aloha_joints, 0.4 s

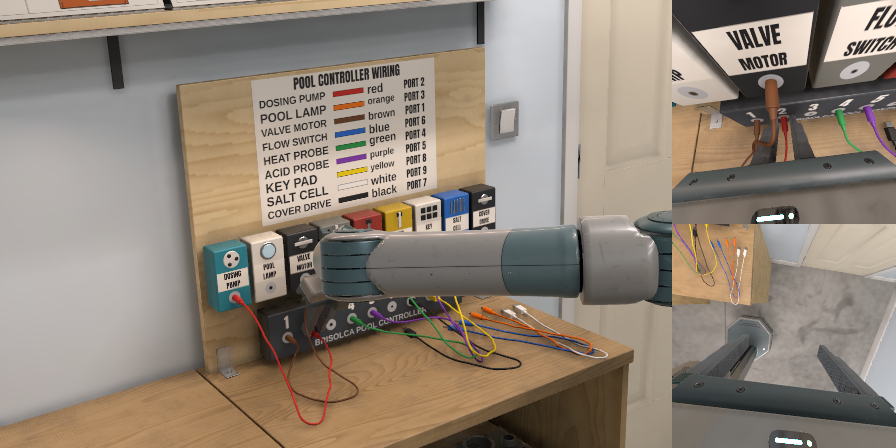R joints -9 135 42 93 -41 108 -147, 425 -376 560, 0 0 -100, 0 -100 0, 128. L joints 87 49 -102 85 61 -49 51, 816 378 70, 60 1 -80, 2 -100 0, 21. Torso joints 668. Base. Camera -644 1184 783, 82 -49 -29, -53 -85 -5
[1.522, 0.854, -1.773, 1.482, 1.057, -0.859, 0.894, 0.16, -0.164, 2.351, 0.739, 1.627, -0.722, 1.886, -2.569, 1.00, 0.668, 0.000, 0.000, 0.000]

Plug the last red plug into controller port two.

[1.643, 0.968, -1.769, 1.719, 1.069, -0.999, 0.957, 0.16, -0.162, 2.351, 0.740, 1.628, -0.722, 1.887, -2.568, 1.00, 0.667, 0.000, 0.000, 0.000]
